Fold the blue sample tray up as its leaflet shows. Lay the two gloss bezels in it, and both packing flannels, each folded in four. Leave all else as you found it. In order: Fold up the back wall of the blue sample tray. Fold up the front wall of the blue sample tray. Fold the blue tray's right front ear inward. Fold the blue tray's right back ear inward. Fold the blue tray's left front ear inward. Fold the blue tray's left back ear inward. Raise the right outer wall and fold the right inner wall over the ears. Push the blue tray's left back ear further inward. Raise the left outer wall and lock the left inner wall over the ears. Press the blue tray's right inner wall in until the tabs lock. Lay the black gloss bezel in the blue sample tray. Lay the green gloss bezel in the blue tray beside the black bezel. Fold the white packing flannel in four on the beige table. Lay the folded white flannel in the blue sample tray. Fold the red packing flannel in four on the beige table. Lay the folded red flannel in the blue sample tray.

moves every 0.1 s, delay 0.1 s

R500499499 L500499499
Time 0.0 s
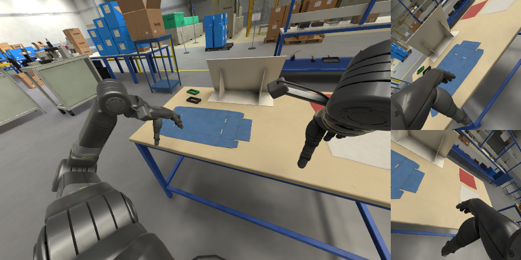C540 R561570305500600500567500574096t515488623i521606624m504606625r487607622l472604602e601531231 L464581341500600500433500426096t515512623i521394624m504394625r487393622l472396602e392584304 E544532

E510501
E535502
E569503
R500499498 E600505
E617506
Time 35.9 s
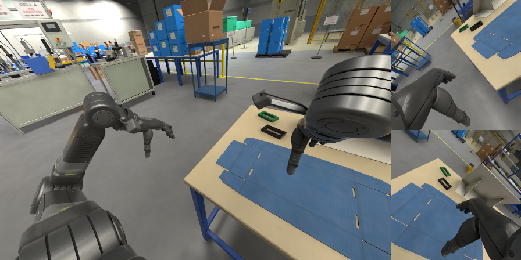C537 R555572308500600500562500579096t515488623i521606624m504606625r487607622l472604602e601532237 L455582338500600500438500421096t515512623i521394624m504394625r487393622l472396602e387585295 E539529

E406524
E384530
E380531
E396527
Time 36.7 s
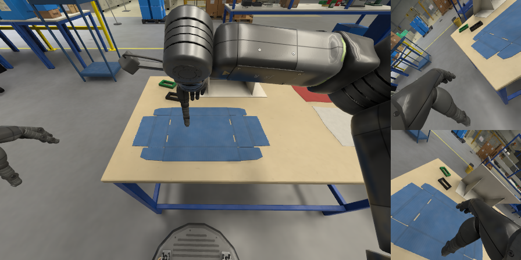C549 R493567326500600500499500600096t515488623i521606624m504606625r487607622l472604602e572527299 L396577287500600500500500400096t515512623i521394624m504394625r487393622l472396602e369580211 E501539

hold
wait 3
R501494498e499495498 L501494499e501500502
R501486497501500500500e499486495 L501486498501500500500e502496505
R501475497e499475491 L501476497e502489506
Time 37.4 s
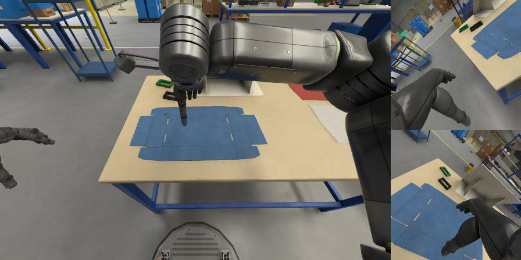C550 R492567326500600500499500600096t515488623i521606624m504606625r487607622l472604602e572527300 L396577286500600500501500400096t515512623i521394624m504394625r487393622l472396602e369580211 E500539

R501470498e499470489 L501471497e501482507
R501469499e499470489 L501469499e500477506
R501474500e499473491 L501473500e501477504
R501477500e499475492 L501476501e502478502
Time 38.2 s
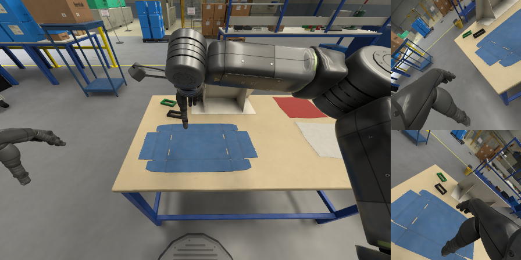C544 R492570337500600500498500600096t515488623i521606624m504606625r487607622l472604602e571528304 L395580298500600500501500400096t515512623i521394624m504394625r487393622l472396602e370587225 E500539

hold
hold
hold
hold
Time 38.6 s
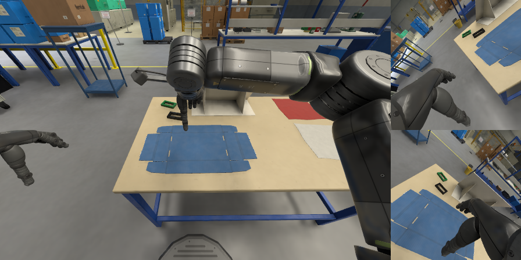C544 R492571338500600499498501600096t515488623i521606624m504606625r487607622l472604602e571529305 L395582298501600499501499400096t515512623i521394624m504394625r487393622l472396602e371589226 E500539

R501499498500500501500
R499501497498501503500
R496504496495502505500
R493507494492503507500e498502501
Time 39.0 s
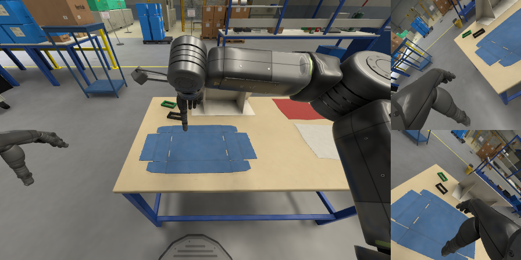C544 R491572337498600498499502600096t515488623i521606624m504606625r487607622l472604602e572529305 L395582298501600500501500400096t515512623i521394624m504394625r487393622l472396602e371588226 E500539

R490509491490504509500e500503501
R487510489488505512500e501504501
R484512486485506514500e499507502
R482511484482508516500e500506503
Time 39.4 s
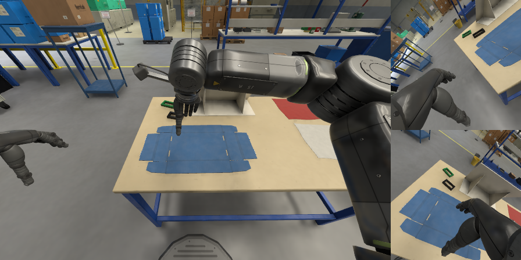C544 R486575334485598484503516599096t515488623i521606624m504606625r487607622l472604602e572531305 L395581298501600500501500400096t515512623i521394624m504394625r487393622l472396602e371588226 E500539

R479510482478511518500e501507502
R476508481475513521500e500510503
R473504482472516522500e499510503
R472499483470519523500e501512503
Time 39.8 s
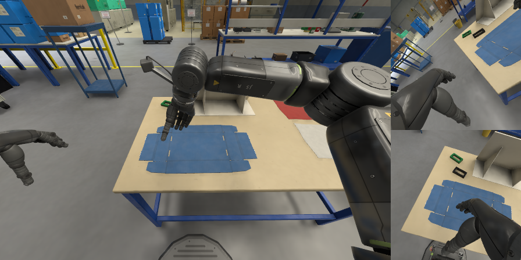C544 R476579326459582461510546588096t515488623i521606624m504606625r487607622l472604602e572534306 L395581298501600500501500400096t515512623i521394624m504394625r487393622l472396602e371588226 E500539

R470494484467521523500e500513503
R470489488463524524500e502516503
R471484494460526524500e501516503
R472479502457529523500e500516503
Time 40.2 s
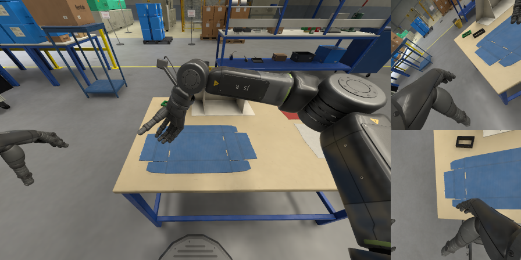C544 R463575320425543449511584554096t515488623i521606624m504606625r487607622l472604602e572539307 L395582298501600500501500400096t515512623i521394624m504394625r487393622l472396602e371588226 E500539

R475476511453531522500e502516502
R479475521450533522500e502516502
R484475533447535522500e502519502
R490477543444535521500e501520502
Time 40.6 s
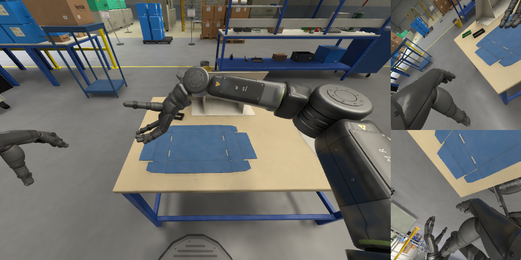C544 R452564326403492476494599491096t515488623i521606624m504606625r487607622l472604602e573545308 L395581298501600500501500400096t515512623i521394624m504394625r487393622l472396602e371588226 E500539

R497483553441535520500e501520501
R505492560440535520500e501519501
R512502566437536520500e500520501
R520514568436536520500e502521500
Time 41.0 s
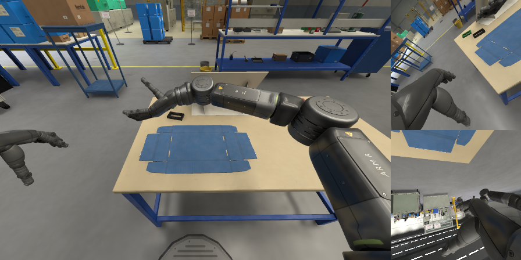C544 R451558349412473538453561436096t515488623i521606624m504606625r487607622l472604602e573552309 L395581298501600500501500400096t515512623i521394624m504394625r487393622l472396602e371588226 E500539

R528526568436535520500e502520499
R535535566436536521500
R540534560441537521500
R541527550451537518500
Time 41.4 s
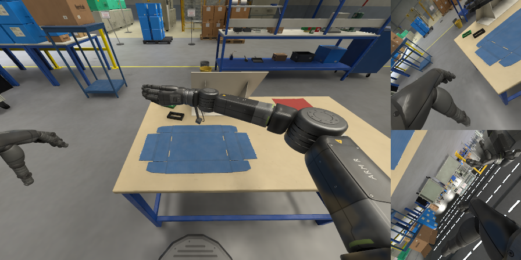C544 R463571378446510583416488447096t515488623i521606624m504606625r487607622l472604602e574560308 L395581298501600500501500400096t515512623i521394624m504394625r487393622l472396602e370588226 E500539

R542521538460536514500
R541521527465533510500e504506499
R542524517465532509500e504506499
R541527509466530508500e503505499
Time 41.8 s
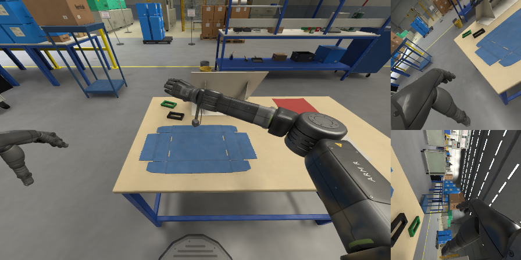C544 R480582393481552583409458506096t515488623i521606624m504606625r487607622l472604602e575562308 L395581298501600500501500400096t515512623i521394624m504394625r487393622l472396602e371588226 E500539

R540526502467529507500e503503498
R539526496468527506500e503503499
R537525491469526506500
R535523487471525506500
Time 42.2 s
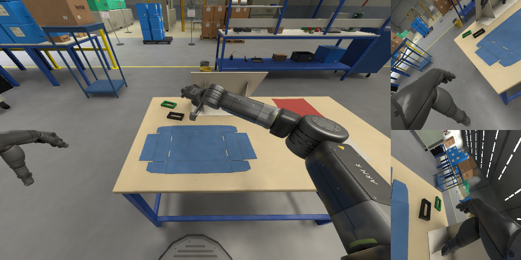C544 R495594393502583555425464556096t515488623i521606624m504606625r487607622l472604602e577564307 L395582298501600500501500400096t515512623i521394624m504394625r487393622l472396602e371588226 E500539

R532520483473524505500
R529517480474522504500
R527513479476521503500
R526508482479521503500e501501499
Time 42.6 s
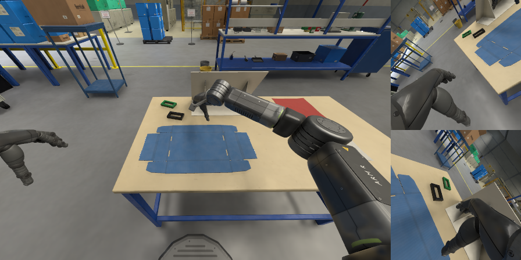C544 R507603385508598520449486585096t515488623i521606624m504606625r487607622l472604602e579565307 L395581298501600500501500400096t515512623i521394624m504394625r487393622l472396602e370588226 E500539

R526503485482521503500e501502499
R525500489485521503500
R523498492488520503500
R521497494490519502500
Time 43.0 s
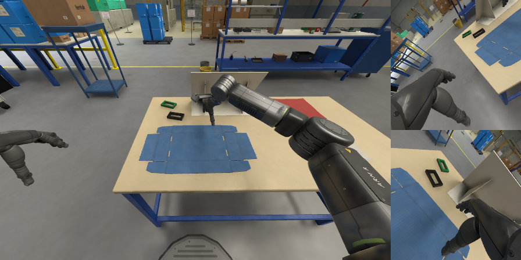C544 R517605379506600495475506597096t515488623i521606624m504606625r487607622l472604602e580566306 L395582298501600500501500400096t515512623i521394624m504394625r487393622l472396602e370589226 E500539

R518496495492516502500
R514496496494512502500
R510497497496508501500
R506498498498505501500
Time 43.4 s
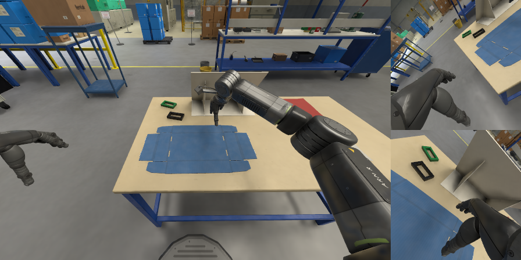C544 R523604377501599484494516599096t515488623i521606624m504606625r487607622l472604602e581565306 L395582298501600500501500400096t515512623i521394624m504394625r487393622l472396602e370589226 E500539

R503498498499502500500
hold
R501499499
hold
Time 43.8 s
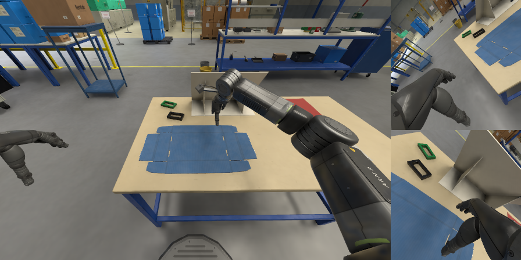C544 R524604377501598483497517598096t515488623i521606624m504606625r487607622l472604602e581564306 L395582298501600500501500400096t515512623i521394624m504394625r487393622l472396602e370589226 E500539

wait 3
R501498498
hold
R502498498
hold
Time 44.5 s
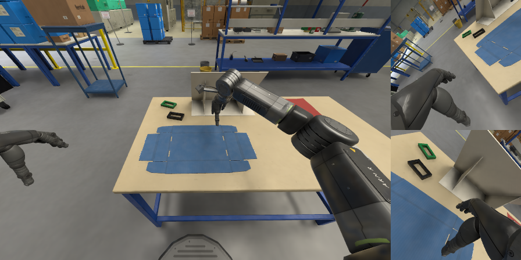C544 R524604377501598483497517598096t515488623i521606624m504606625r487607622l472604602e581564306 L395582298501600500501500400096t515512623i521394624m504394625r487393622l472396602e370589226 E500539

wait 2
Rm500499500
Ri498500500m500488501r500494501l500499501
Ri496500500m500457488r500467498l502482507
Ri495500500m502443464r502439474l505451500
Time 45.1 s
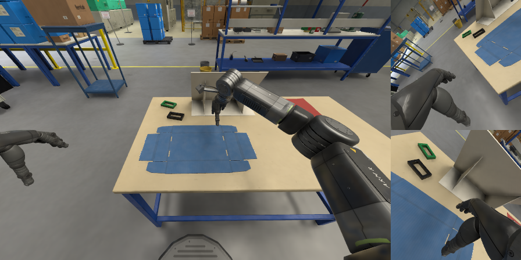C544 R524604377501598483497517598096t515488623i521606624m504603626r487605622l472604602e581564306 L395582298501600500501500400096t515512623i521394624m504394625r487393622l472396602e370589226 E500539

Rm502458455r502446453l507438474
Ri498500500m502482467r504472453l505458452
Rr501494474l503486463
Rm500498493r500499492l500502483
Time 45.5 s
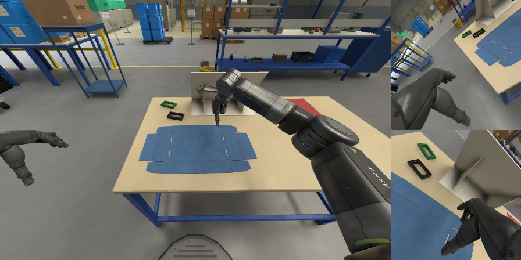C544 R524604377501598483497517598072t515488623i516604624m506545582r490540578l478538579e581564306 L395582298501600500501500400096t515512623i521394624m504394625r487393622l472396602e370589226 E500539

Rm500500496r500500498l500501495
Rr500501496l501501496
L502500500500501500500
Rr500500498 L503502502500502499500
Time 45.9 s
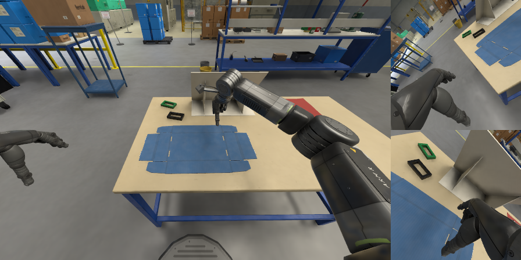C544 R524604377501598483497517598072t515488623i515606624m506544575r490540569l478539561e581564306 L395582298501600500501500400096t515512623i521394624m504394625r487393622l472396602e370589226 E500539

Rr500500499 L505505505499504498500e502507504
L506508508499506496500e505510509
L509511512498509495500e506512512
L511514515498511494500e507513513
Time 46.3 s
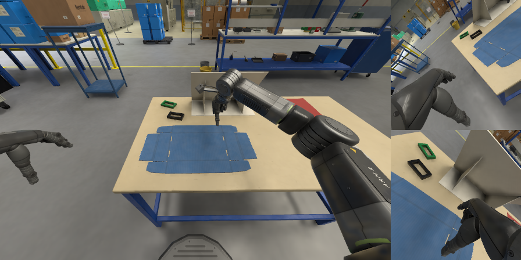C544 R524604377501598483497517598072t515488623i515606624m506544575r490540566l479539559e581564306 L396584300503600499497499400096t515512623i521394624m504394625r487393622l472396602e371590227 E500539

L515516518498513493500e508514516
R501499499 L519518521499514492500e510516519
L524518524500516492500e512516522
L529520527500518491500e514516526
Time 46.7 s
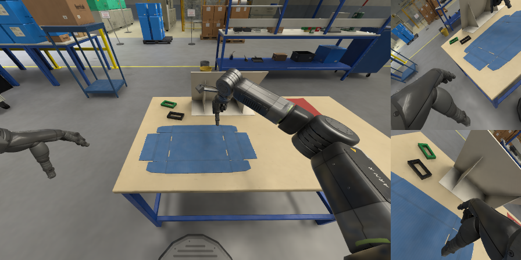C544 R524603376501598483497517598072t515488623i515606624m506544575r490540566l479539559e581564306 L402590307512599494480497402096t515512623i521394624m504394625r487393622l472396602e374595233 E500539

L534520529500520491500e516515529
L539520532501521492500e517514533
L544518532503522493500e518511535
L550518532503524493500e520508537
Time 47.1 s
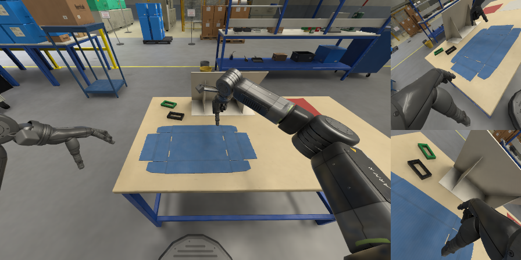C544 R524604376501599483497517598072t515488623i515606624m506544575r490540566l479539559e581564306 L414598318521597490456500410096t515512623i521394624m504394625r487393622l472396602e379601244 E500539

L554516531504524494500e522505539
L557515530505525496500e523501541
L558513528505524497500e523497541
L559512526506524499500e523493541
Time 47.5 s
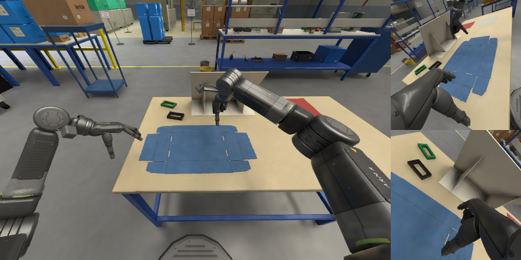C544 R524604376501598483497517598072t515488623i515606624m506544575r490540566l479539559e581564306 L434605331524596486430508429096t515512623i521394624m504394625r487393622l472396602e387603259 E500539

L558510523506522500500e523490539
L556510520507522502500e523487538
L552508518507520503500e523484535
L547508515507519504500e522482532
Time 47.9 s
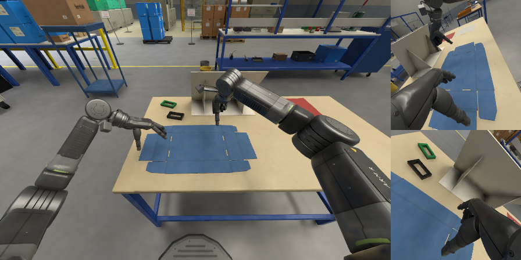C544 R524603376501598483497517598072t515488623i515606624m506544575r490540566l479539559e581564306 L455610340520597486411512455096t515512623i521394624m504394625r487393622l472396602e396599275 E500539

L542507513507517504500e521481529
L536507511507515505500e519481525
L530506510507514506500e517482522
L524505509507512506500e516483519
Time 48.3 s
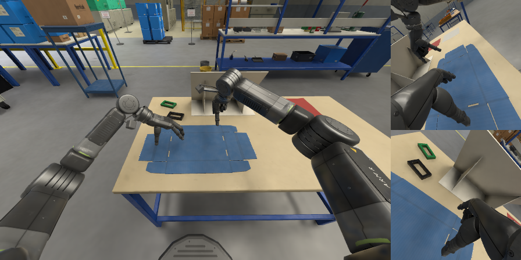C544 R524604376501598483497517598072t515488623i515606624m506544575r490540566l479539559e581564306 L471613347511599491403509478096t515512623i521394624m504394625r487393622l472396602e404592287 E500539

L519504508506510505500e513484516
L515503507505508504500e511486512
L510502505504506503500e509489509
L507501503503504503500e507493506
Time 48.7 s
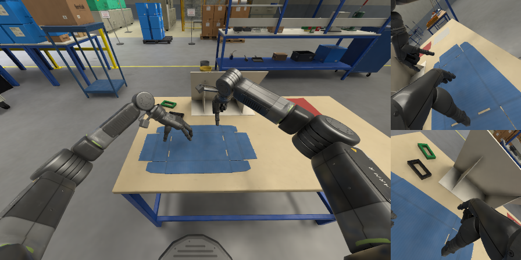C544 R524603376501598483497517598072t515488623i515606624m506544575r490540566l479539559e581564305 L479616351503600497400502493096t515512623i521394624m504394625r487393622l472396602e409585293 E500539

Le504495504
L502500500
hold
hold
